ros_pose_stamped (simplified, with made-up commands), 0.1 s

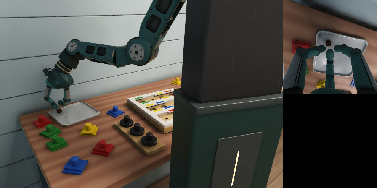R 355 420 41, 11 8 -99, 16 -99 -6, 19, tips 0 -22 152, 18 11 153, 9 -5 135. Base. Camera -502 312 411, 90 -24 -37, -26 -97 0
pose: {position: {x: 0.3549, y: 0.4201, z: 0.0406}, orientation: {x: -0.995, y: -0.079, z: -0.056, w: 0.034}}
gripper: {position: 0.0186}
thumb: {thumb_x: 0.0000, thumb_y: -0.0218, thumb_z: 0.1522}
index: {index_x: 0.0183, index_y: 0.0106, index_z: 0.1527}
middle: {middle_x: 0.0085, middle_y: -0.0049, middle_z: 0.1355}
base: {forward: 0.0000, left: 0.0000, turn_left: 0.000}

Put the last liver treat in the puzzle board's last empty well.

pose: {position: {x: 0.3566, y: 0.4281, z: 0.0382}, orientation: {x: -0.994, y: -0.084, z: -0.057, w: 0.040}}
gripper: {position: 0.0188}
thumb: {thumb_x: 0.0000, thumb_y: -0.0217, thumb_z: 0.1522}
index: {index_x: 0.0184, index_y: 0.0110, index_z: 0.1528}
middle: {middle_x: 0.0086, middle_y: -0.0053, middle_z: 0.1353}
